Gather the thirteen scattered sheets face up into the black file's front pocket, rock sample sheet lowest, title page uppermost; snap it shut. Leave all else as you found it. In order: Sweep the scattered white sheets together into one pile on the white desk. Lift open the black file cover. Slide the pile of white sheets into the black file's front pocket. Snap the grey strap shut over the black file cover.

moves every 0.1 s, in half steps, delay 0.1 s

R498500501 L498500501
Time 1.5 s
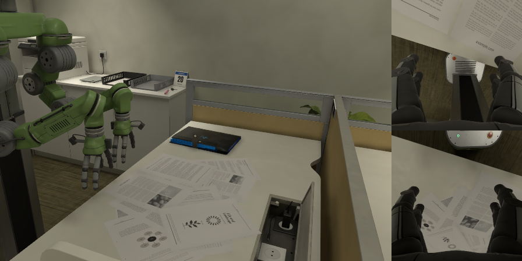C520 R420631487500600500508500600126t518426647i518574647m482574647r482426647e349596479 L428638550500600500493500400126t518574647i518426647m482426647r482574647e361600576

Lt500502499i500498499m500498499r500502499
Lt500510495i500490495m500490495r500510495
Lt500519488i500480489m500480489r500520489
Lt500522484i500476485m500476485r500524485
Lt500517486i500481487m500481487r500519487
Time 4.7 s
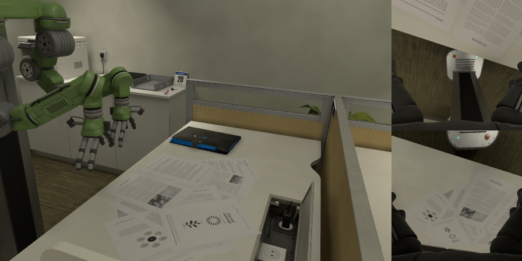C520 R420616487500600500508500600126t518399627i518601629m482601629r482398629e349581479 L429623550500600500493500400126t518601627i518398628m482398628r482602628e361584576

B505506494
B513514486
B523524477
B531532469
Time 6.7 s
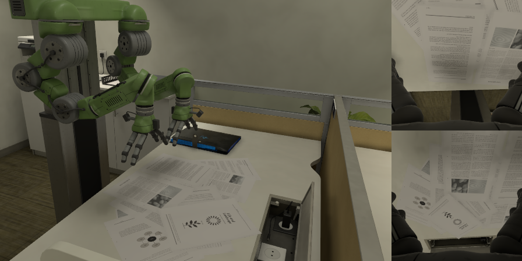C520 R460615499500600500542500591126t518399627i518601629m482601629r482398629e391581516 L489622554500600500458500409126t518601627i518398628m482398628r482602628e436584603

hold
hold
hold
hold
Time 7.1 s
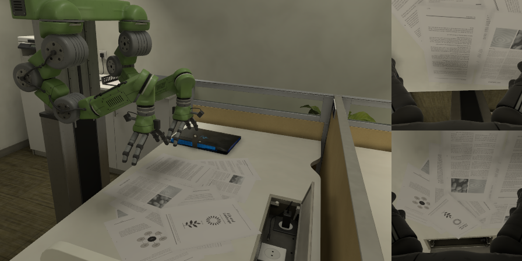C520 R461616499500600500542500591126t518399627i518601629m482601629r482398629e391581516 L490623554500600500458500409126t518601627i518398628m482398628r482602628e436584603

R496500498t500501500i500499500m500499500r500501500 L498500501t500499500i500501500m500501500r500499500
R503514486t500507505i500494504m500494504r500506504 L506514505i500501501m500501501r500499501
R510530469t500510508i500494503m500494503r500506503 L517530510t500494505i500509507m500509507r500491507
R519550439t500505504i500494503m500494503r500506503 L535550519t500498502i500503502m500503502r500497502
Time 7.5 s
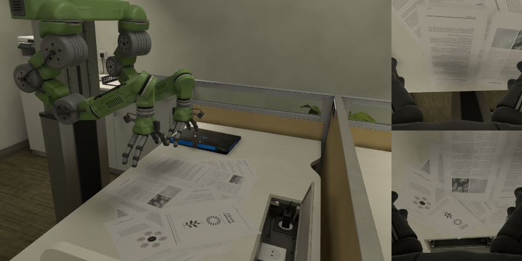C520 R461619496500600500542500591126t518405632i518596632m482596632r482404632e392583516 L492625555500600500458500409126t518599628i518400631m482400631r482600631e436586603

R527564409500498500500t500504504i500495503m500495503r500505503 L550564531500498500500t500496503i500506504m500506504r500494504
R531572376500490500500t500505503i500492505m500492505r500508505e557530466 L564572543499490498500t500499500i500499498m500499498r500501498e508526497
R534572355498478501500t500501501i500498501m500498501r500502501 L569572554498476494500
R528572347498456501500t500500501 L565572562498454487500t500501500
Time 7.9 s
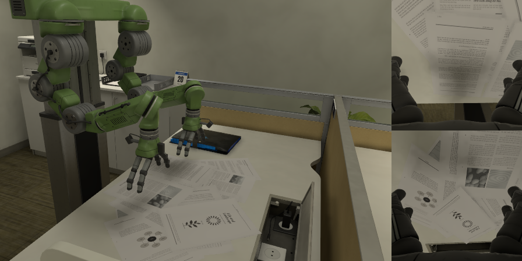C520 R467633473499600502536499593126t518410636i518589637m482589637r482411637e404589509 L504639563500600499465500406126t518596630i518404633m482404633r482596633e439592602

R521572347498432501500t500499500 L558570570498432480500i500498499m500498499r500502499
R511572354498410504500 L547560575499412474500
R505568363496398505500 L538544576502398472500
R496558371493392505500 L526524580508392473500
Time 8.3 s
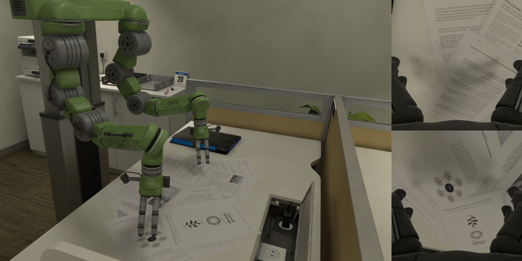C520 R471648443495600501479498598126t518409636i518590635m482590635r482410635e416589494 L515652578515599504522500402126t518597631i518402631m482402631r482598631e435600605

R488544380492392503500 L518506582513390474500
R480526393492396503500 L508498579517394476500
R477510407492402503500 L501500575520402479500
R476508427492416503500e501490480 L497508566520418486500e517516493
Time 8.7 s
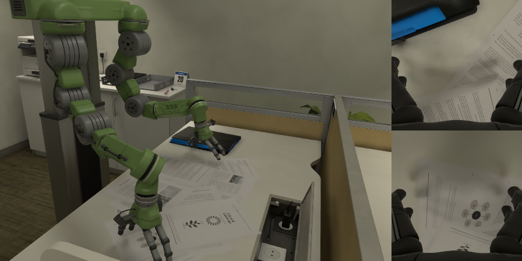C520 R467654420494600494419499559126t518409636i518591635m482591635r482409635e421586483 L518653594519594527581500442126t518597631i518402631m482402631r482598631e434603606

R478516447494434502500e493500483 L494516555516434491500e515512494
R482528466496454501500 L493528539511454495500
R488534479496472501500 L494536523508470497500
R493534493497488499500 L496534512504486499500
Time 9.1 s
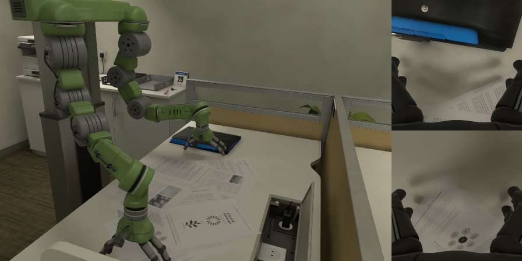C520 R464659412496599489404499527126t518409636i518591635m482591635r482409635e420587479 L516659603511591540597500474126t518597631i518402631m482402631r482598631e437605604

R499522498 L499522506
R498508501 L498510501
hold
L498500501500500500500
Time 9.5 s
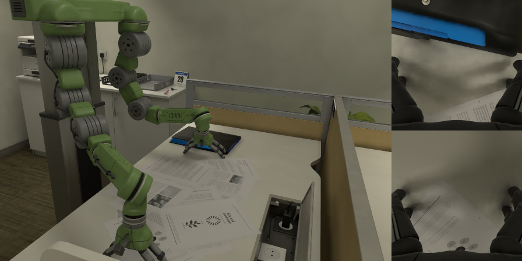C520 R464662411497599489403500526126t518409636i518591635m482591635r482409635e419588479 L516662603510591541597500476126t518597631i518402631m482402631r482598631e437606604

hold
Rr500500501 Lm500501500
Rm500500501
Lr500499500
L498500504r500499501
hold
Lm500498499r500499500
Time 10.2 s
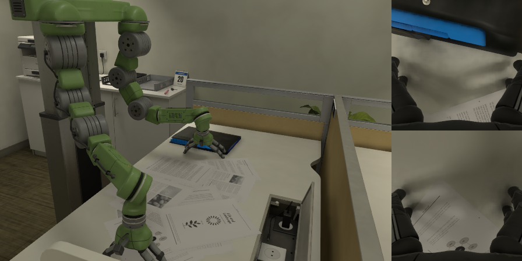C520 R464662411497599489403500526126t518409636i518591635m482592636r482408636e420588479 L516662603510591541597500476126t518597631i518402631m482404632r482598631e437606604

hold
Rr500501500
R500500507 L498502497
R502500513m500499500r500501500 L498504489496500501500r500501499
R506502527i500501500 L495504475492500503500r500502499
R513502540 L492504460491500504500m500501501
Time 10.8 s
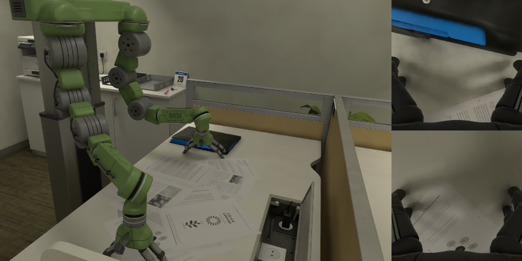C520 R464662413497599489403500526126t518409636i518591635m482592635r482409635e419588481 L516662602510591539597499476126t518597631i518402631m482401631r482596633e437606604

R516500552500502500500 L491504448491500504500m500502501r500502499
R518502558 L491502441492500503500
R519502560500502500500t500499499i500501499m500499500r500500499 L489502437491500501500
R519502560500504500500r500499500 L489502437491500501500
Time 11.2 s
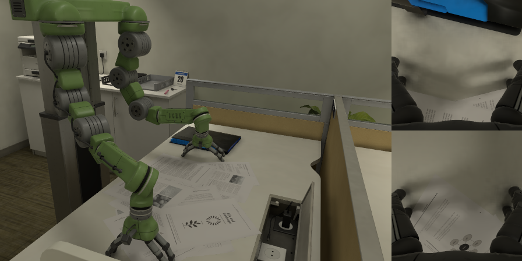C520 R468663423497599489404500527126t518409636i518592635m482592635r482408635e418591488 L514662591508594534597500476126t518597631i518402631m482402632r482599631e440606603

R518502558 L489504437489500502500t500500499
R519502560500502500500m500501500 L489504437489500502500
R519502560500502500500t500499499 L489504437489498502500r500499501
R519502560m500501500r500501500 L490504439491498501500m500499500
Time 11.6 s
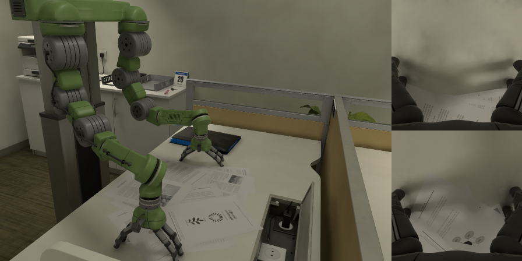C520 R472663434497599488404500529126t518408635i518593634m482593634r482406634e417592494 L512663578507596528597500476126t518597630i518402631m482403632r482599631e442605600

R518500558500504500500 L489502437491498501500r500498501
R518500558 L489502437491500501500
R518502558t500499499i500501499m500499500 L489502437489500502500m500502501r500497502
R519502560500502500500r500499500 L489504437489500502500
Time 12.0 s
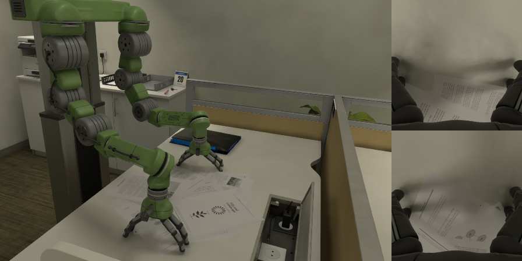C520 R475663446496599488405500531126t518407634i518593634m482594634r482407634e416594499 L510663565506597523597500477126t518597630i518402631m482400631r482598631e445605597

R518502558 L487504439489500502500t500501500i500499500r500500501
R519502555502504499500m500501500 L488504440489500502500r500499500
R516502547i500502499m500502499 L489504449491500501500r500499501
R509502535 L492504464491500501500
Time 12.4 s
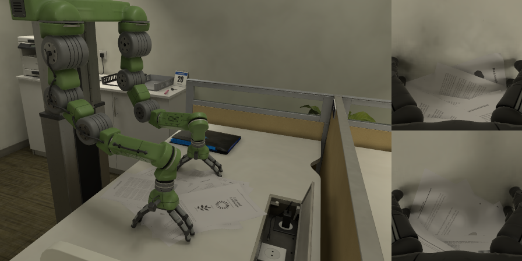C520 R479663457496599489406500533126t518406633i518592634m482594633r482405633e415594503 L508663553504599516597500477126t518598630i518401631m482401631r482599631e447605593

R503498515500500500500r500501500 L496502483494500502500
R499496498 L499496503496500501500r500498501
R493480483t500505504i500494504m500494504r500505503 L504480519t500493506i500504502m500507504r500493504
R490454471t500511508i500488508m500488508r500510507 L505456533t500487510i500510505m500512507r500488507
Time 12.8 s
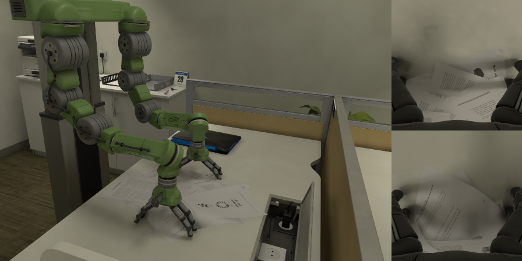C520 R480663459496599489406500533126t518407633i518594634m482595633r482407634e415594503 L508663551503599512597500477126t518598630i518401631m482403632r482598631e447605594

R487434467t500511508i500488508m500488508r500512508 L507436534t500486510i500510506m500512508r500488508
R488430472t500509506i500495504m500494504r500507505 L505430533t500488508i500510507m500511508r500489508
R492444481t500502502i500496503m500495503r500504503 L503444522t500496502i500506504m500504503r500495503
R496470491t500501501i500497502r500503502 L502472511t500498501i500507504m500505503r500494503
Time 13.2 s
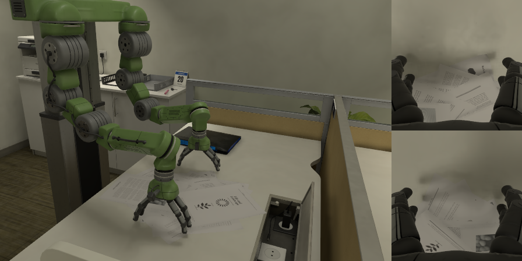C520 R478650453497599489406501533126t518419642i518583641m482583641r482417641e415590501 L509651557504599511597499477126t518582642i518413639m482416641r482585640e446602596

Ri500494503m500496502r500504502 Lt500499501i500506504r500496502
Rt500509503i500483506m500484506r500517506 L500500500m500503502
Rt500501500i500497501m500499501r500503501 Lt500500499i500503502m500504502r500498501
Rt500508503i500490503m500489504r500511504 Lt500491504i500516506m500517507r500485506
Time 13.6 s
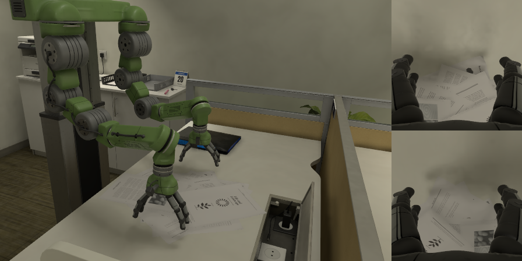C520 R478648452496599489406500533126t518423644i518572646m482573645r482427646e415589501 L509649558503599512597500477126t518581643i518419643m482419643r482580643e447601596

Rt500496499i500509497m500507498r500492498 Lt500499501i500505502m500504502r500498501
Ri500508497 Lt500491504i500513504m500512504r500488505
Rt500495498r500492497 Lt500486504i500520504m500519504r500480505
Lt500484505i500523505m500523505r500476506
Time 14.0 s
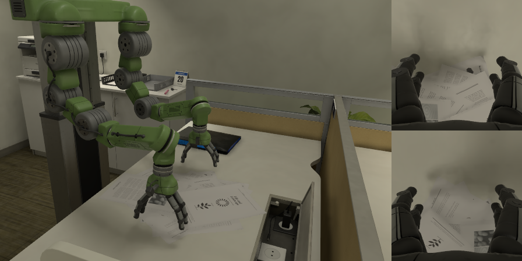C520 R478648452496599489406500533126t518421644i518578644m482578644r482422644e415589501 L509649558503599512597500477125t518573646i518432647m482432648r482570647e447601596

Rm500501499 Lt500490503r500483503
Lt500495501m500508501r500491501
Li500504500
Lt500513497i500477495m500477495r500523495
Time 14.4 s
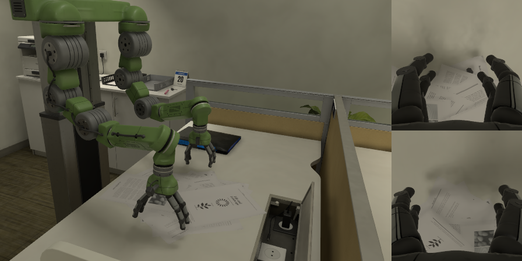C520 R478648452496599489406500533126t518420643i518580643m482580643r482420643e415589501 L509649558503599512597500477092t518559650i518451651m482451652r482549651e447601596

Lt500518495i500471493m500470493r500530493
Lt500517494i500473492m500474492r500527492
Lt500510496i500487495r500513495
Lt500506498
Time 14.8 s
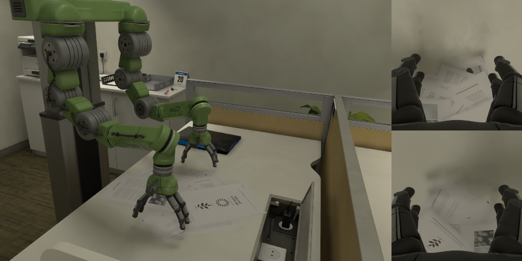C520 R478648452496599489406500533126t518420643i518580643m482580643r482420643e415589501 L509649558503599512597500477126t518577645i518423645m482424645r482577645e447601596

Lm500498499
hold
Lt500498500m500499500
Ri500501500m500501500 Lt500497501i500501501m500501501r500499501
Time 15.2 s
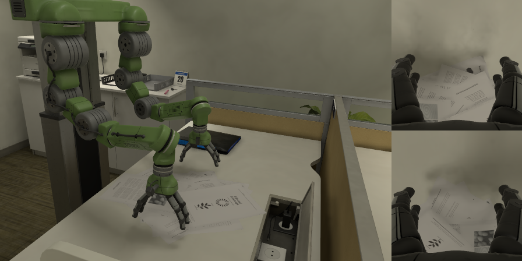C520 R478648452496599489406500533126t518420643i518580643m482580643r482420643e415589501 L509649558503599512597500477126t518581643i518421644m482420643r482580644e447601596

R511508502500492500500t500494496i500506496m500506496r500494496 L484508501500494500500
R530522501498482501500e522496492 L462518504500484500500
R564526502496464501500 L421520506500468500500t500499500r500499500
R600518504494444499500 L382510508500452500500
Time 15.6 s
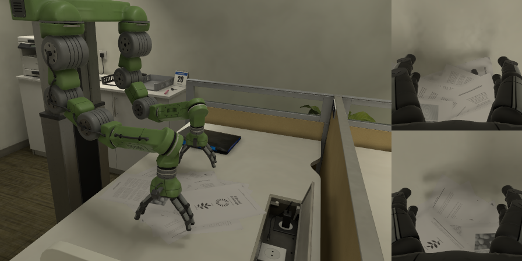C520 R484652452497599487402500521126t518414639i518585640m482585640r482415640e420589500 L502652558502599512599499488126t518579644i518421644m482422644r482578644e442603599

R624504504493428497500 L353504509500442500500
R634498505493422497500 L341502510498436501500
R630502505493424497500 L347508511499438503500
R617512504493432497500 L365514508499444503500
